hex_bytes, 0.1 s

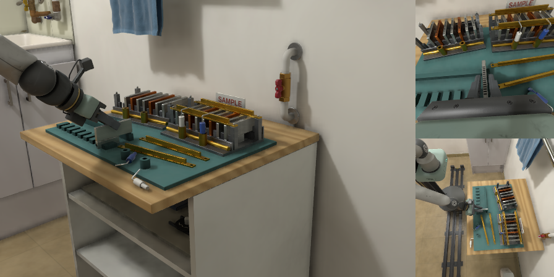R -248 336 1068, 55 64 53, 69 0 -72, 17. Base. Camera 400, -1 34 94, 100 2 0

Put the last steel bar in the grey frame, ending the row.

800800800800800800FF2800800800
